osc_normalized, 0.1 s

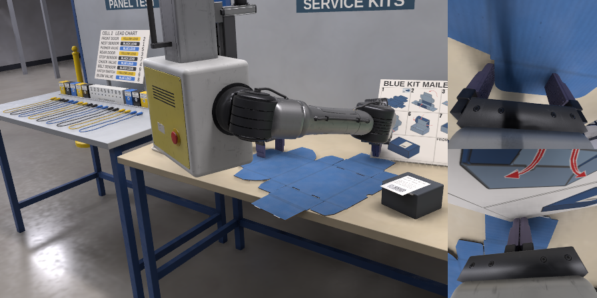R 684 -16 837, 21 13 -97, 52 -86 0, 0. L 422 275 818, -4 -2 -100, -97 -22 4, 94. Base. Camera -486 -1093 1416, 43 84 -33, 88 -48 -7

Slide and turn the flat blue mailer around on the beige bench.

[0.000, 0.008, 0.000, 0.000, 0.000, 0.000, 0.89, -0.014, -0.008, 0.000, 0.003, 0.003, 0.010, -1.00, 0.000, 0.000, 0.000]
